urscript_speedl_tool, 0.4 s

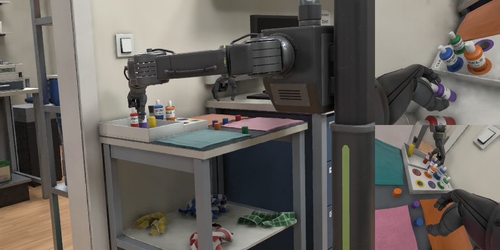R 135 192 1846, -1 100 0, -100 -1 7, 42, tips 13 12 105, 20 66 106, 5 67 105, -9 34 56, -18 33 50. L -177 230 1740, 0 100 0, 20 0 -98, 41, tips 13 -12 105, 19 -66 105, 5 -67 105, -8 -34 55, -18 -33 50. Base. Camera 1095, -1 15 99, 100 5 0

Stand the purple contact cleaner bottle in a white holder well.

speedl(in_tool([0.000, 0.000, 0.000, 0.00, 0.00, 0.00]), a=5) # right
rq_move(123) # right
set_thumb([0.000, 0.000, 0.000]) # right
set_index([0.000, 0.000, 0.000]) # right
set_middle([0.000, 0.000, 0.000]) # right
set_ring([0.000, 0.000, 0.000]) # right
set_little([0.000, 0.000, 0.000]) # right
speedl(in_tool([0.000, 0.000, 0.002, 0.00, 0.00, 0.00]), a=5) # left
rq_move(141) # left
set_thumb([0.000, -0.012, 0.000]) # left
set_index([0.000, 0.013, 0.000]) # left
set_middle([0.000, 0.013, 0.000]) # left
set_ring([0.000, 0.000, 0.000]) # left
set_little([0.000, 0.000, 0.000]) # left
set_base([0.000, 0.000, 0.000])
